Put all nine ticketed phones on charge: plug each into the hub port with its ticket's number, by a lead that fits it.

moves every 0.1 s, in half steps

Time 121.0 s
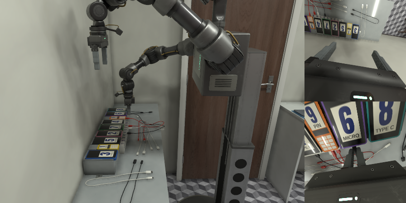C520 R460653604501600500499500600011e502552632 L446543478500600500493500400110e497468441

hold
R490500502
R492500504
R490502506
hold
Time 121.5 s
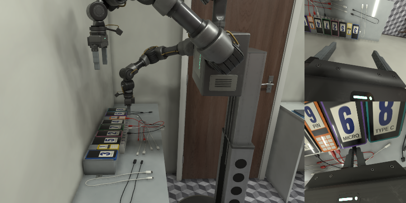C520 R460654604501600499499501600011e502552633 L446543478500600500493500400110e497468441

R490500504
R492502506
hold
R490504504
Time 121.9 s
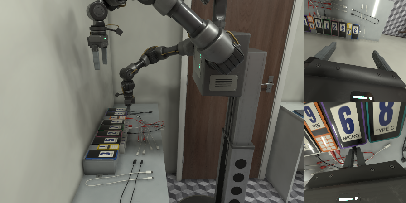C520 R460654604501600499499501600011e502552633 L446543478500600500493500400110e497468441

R492506504
hold
R492508504
R492510502
R492512500
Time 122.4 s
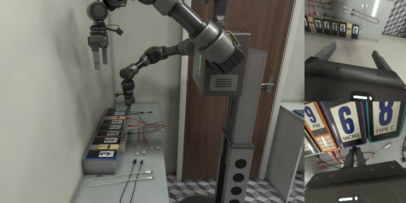C520 R460654604500600499499501600011e503552633 L446543478500600500493500400110e497468441

R492510498
R492508498
R494504498498500500500
R494500498
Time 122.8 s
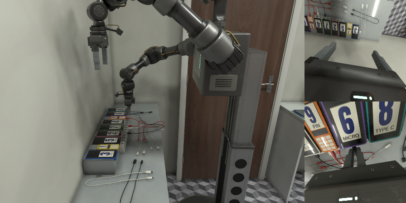C520 R460654604500600499500501600011e503552633 L446543478500600500493500400110e497469441

R492496498
R492494500
R492496500
R492500498
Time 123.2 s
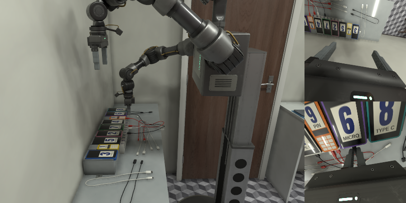C520 R460653604501600499499501600011e502552633 L446543478500600500493500400110e497469441

R492502498
hold
hold
R490498498
hold
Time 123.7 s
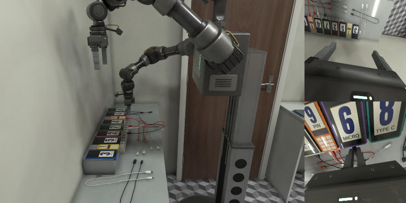C520 R460654604501600499499501600011e502552633 L446543478500600500493500400110e497468441

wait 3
R492496496
R490496494
R490496494
R490494494
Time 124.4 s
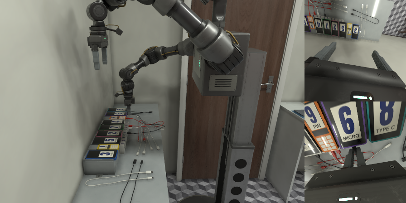C520 R460654604501600499500501600011e502552632 L446543478500600500493500400110e497469441

R490492492
R490492492
R490492494
hold
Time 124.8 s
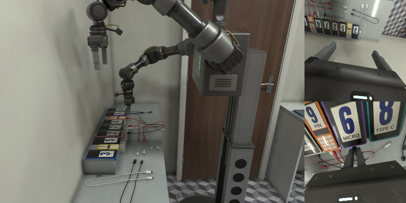C520 R460653603501600500500500600011e502552632 L446543478500600500493500400110e497468441

hold
R490494494
R490494496
R490494496
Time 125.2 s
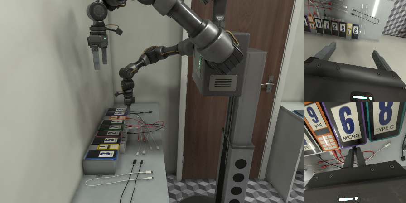C520 R460652603501600499500501600011e502551633 L446543478500600500493500400110e497468441

R490494498
R490496500
R490498500
R490500502
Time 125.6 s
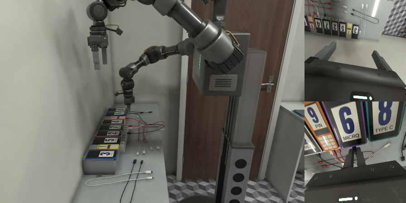C520 R460652604501600499499501600011e502551633 L446543478500600500493500400110e497468441

hold
R490498506
R490500506
R490500508
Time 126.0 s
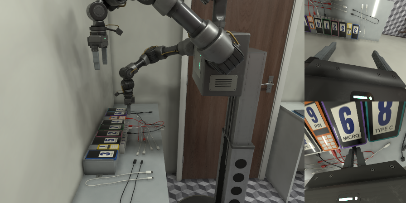C520 R460652604501600498499502600011e503551633 L446543478500600500493500400110e497468441

R490500508
R492502510
R491504512
R489504514
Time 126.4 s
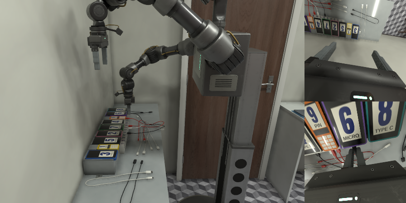C520 R460653604501600498499502600011e503551634 L446543477500600500493500400110e497468441

R491506516
R491508514500502502500
R492506510498502502500
R492504506496502502500
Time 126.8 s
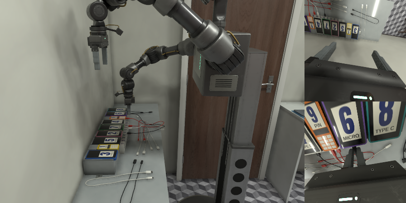C520 R460653604501600496498504600011e503552634 L446543477500600500493500400110e497469441

R492502502494502502500
R492500500
R492498498
R492496496
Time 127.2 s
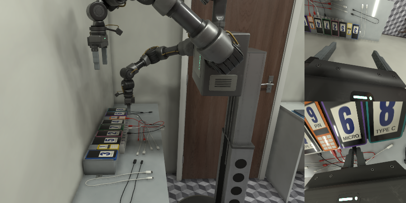C520 R460653604501600493499507600011e504552635 L446543478500600500493500400110e497469441

R492496496
hold
R492498498
R490498498
hold
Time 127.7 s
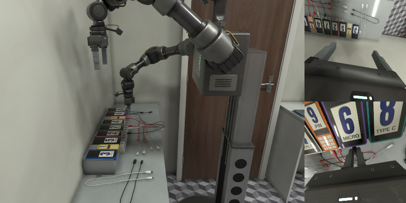C520 R460653604502600493499507600011e504552634 L446543478500600500493500400110e497468441

R488498497
hold
hold
R490498498
R490500496
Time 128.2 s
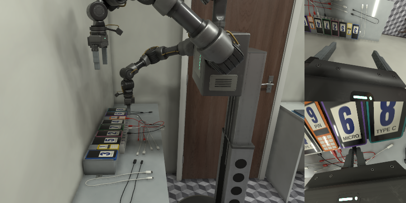C520 R460654604502600493499507600011e504552634 L446543478500600500493500400110e497468441

hold
hold
R490500494
R490500492
R490502490
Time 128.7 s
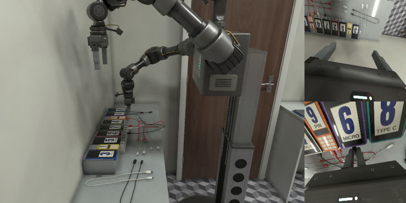C520 R460654604501600494500506600011e504553634 L446543478500600500493500400110e497468441

R490502490
R491504488
R491504488
R491504484
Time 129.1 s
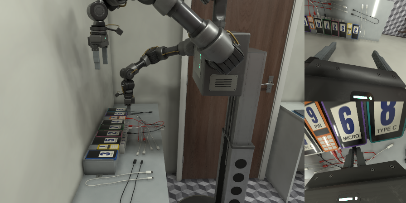C520 R460654603501600494500506600011e503553634 L446543478500600500493500400110e497468441

R491504486498500502500
R490502490502498502500
R490500494504498502500
R490496498506498502500
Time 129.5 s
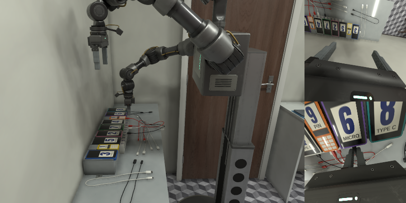C520 R460654603501600498500502600011e503552633 L446543478500600500493500400110e497469441

R490494500506498502500
R490494502506500502500
R490496502506500504500
R490498500
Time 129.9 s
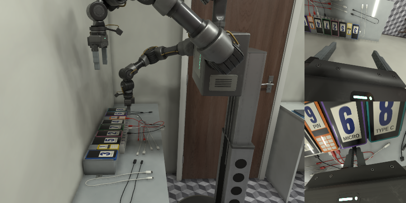C520 R460653604501600502499498600011e502552631 L446543478500600500493500400110e497469441

hold
R492498498
hold
R490498498
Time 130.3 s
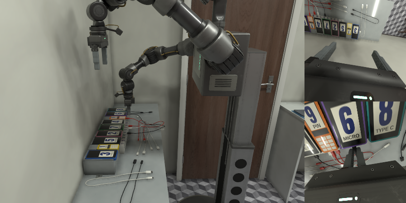C520 R460653604501600502499498600011e502552632 L446543478500600500493500400110e497468441

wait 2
R492498498
hold
R492496496498500502500
R490496494
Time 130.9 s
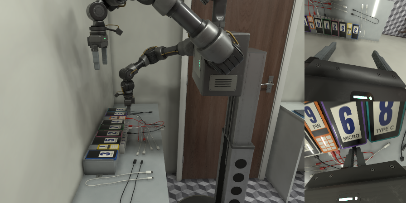C520 R460654604501600502499498600011e502552631 L446543478500600500493500400110e497468441

R490494494
R492494492
R490494492
R490494492
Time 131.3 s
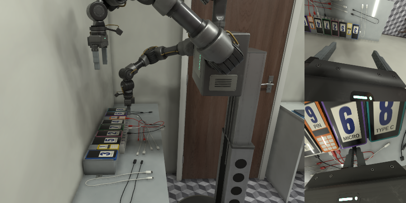C520 R460653603501600502500498600011e501552631 L446543478500600500493500400110e497468441

R490492490
hold
R491492488
R491490488
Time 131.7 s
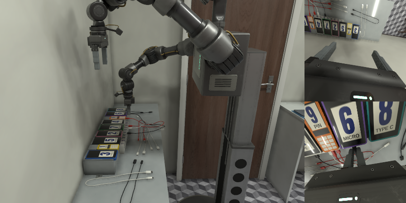C520 R460653603501600503500497600011e501552631 L446543478500600500493500400110e497469441

R491490488
R491492488
hold
hold
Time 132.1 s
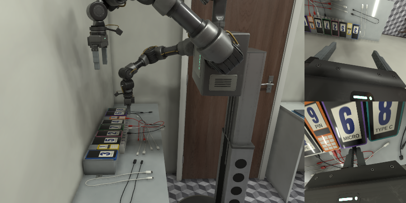C520 R460652603501600503500497600011e501551631 L446543478500600500493500400110e497468441

R488492489
hold
R490492492
R490492494
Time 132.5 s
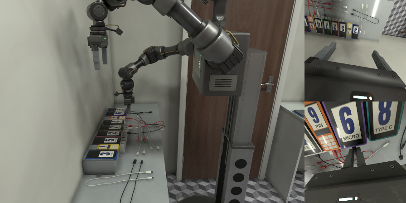C520 R460652603501600503500497600011e501551631 L446543478500600500493500400110e497468441

hold
R488496497
R488498499
hold
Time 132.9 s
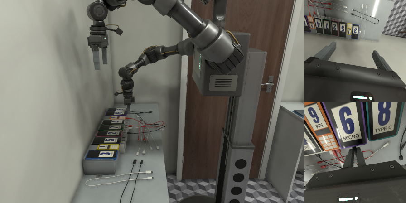C520 R460651604502600502499498600011e501551632 L446543478500600500493500400110e497468441

hold
hold
R484496499
R478496499
R472496499
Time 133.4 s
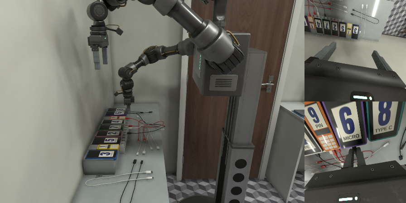C520 R460651604503600502499498600011e501551631 L446543478500600500493500400110e497469441

R468496499
hold
hold
R478498499
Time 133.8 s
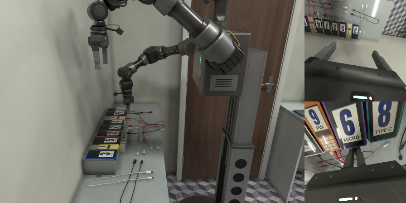C520 R459651604503600502499498600011e500551630 L446543478500600500493500400110e497468441

R486496499
R490496500
R494496498
hold
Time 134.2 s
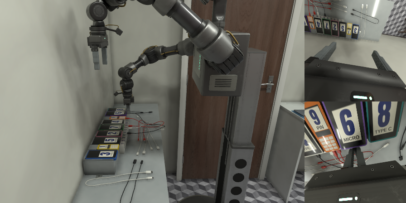C520 R459651604501600502499498600011e501551631 L446543478500600500493500400110e497469441

hold
hold
R492506498
R494514498
R494512498
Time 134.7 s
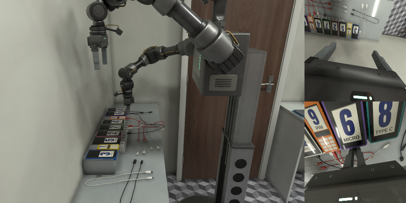C520 R459653604501600502499498600011e501552631 L446543478500600500493500400110e497468441

hold
hold
R500500500500500500500
hold
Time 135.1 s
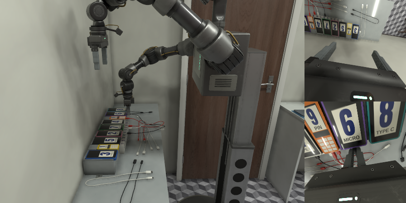C520 R459654604501600502499498600011e501552631 L446543478500600500493500400110e497469441

hold
hold
hold
R500498500500500500511
hold
